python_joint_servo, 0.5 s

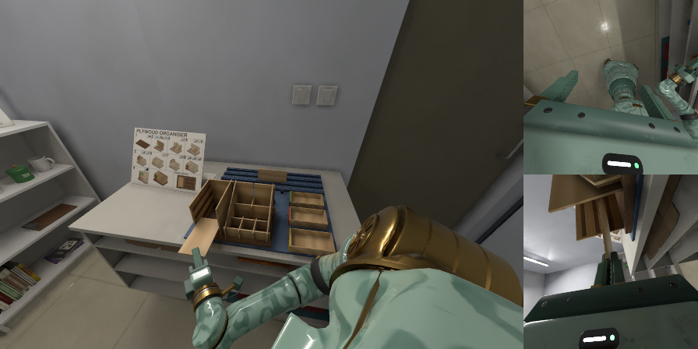R joints 20 27 -61 108 -33 -102 33, 479 -192 72, 92 -39 -3, -2 2 -100, 3. L joints 142 48 -110 112 160 -113 97, 402 219 361, 0 0 -100, 0 -100 0, 110. Torso joints 326. Base. Head -51 33. Camera 126 -69 563, 52 -66 -54, -78 -62 0
right.servo_j([0.343, 0.472, -1.068, 1.886, -0.580, -1.784, 0.572])
right.gripper.move(0.003)
left.servo_j([2.484, 0.834, -1.925, 1.958, 2.785, -1.980, 1.695])
left.gripper.move(0.110)
torso.move(0.326)
base.move(0.000, 0.000, 0.000)
head.move(-0.898, 0.574)

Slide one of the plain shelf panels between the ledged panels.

right.servo_j([0.419, 0.653, -1.021, 1.816, -0.532, -1.612, 0.642])
right.gripper.move(0.000)
left.servo_j([2.485, 0.834, -1.925, 1.957, 2.787, -1.982, 1.695])
